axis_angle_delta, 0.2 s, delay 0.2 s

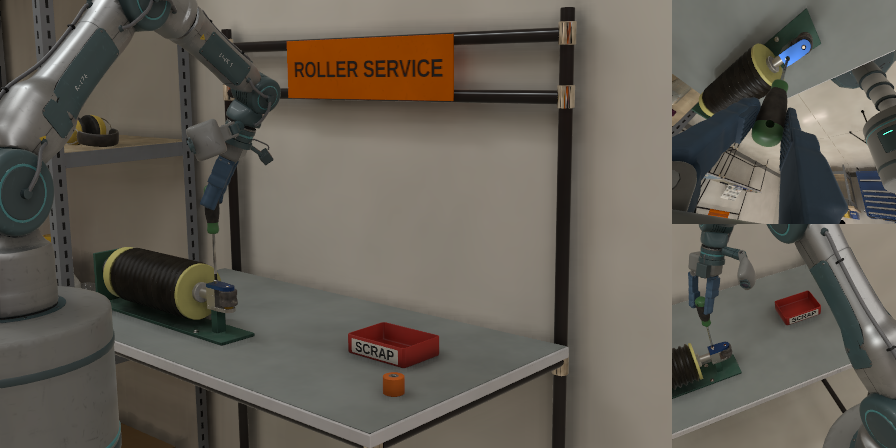R 636 13 291, -11 42 -90, -95 -31 -3, 31. Base. Camera -959 -972 573, 90 40 -18, 40 -92 -2

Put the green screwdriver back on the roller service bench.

position: -0.1 -0.1 1.7; rotation: -0.75 0.66 0.00 1.1; gripper: 0.0
base: 0.0 0.0 0.0
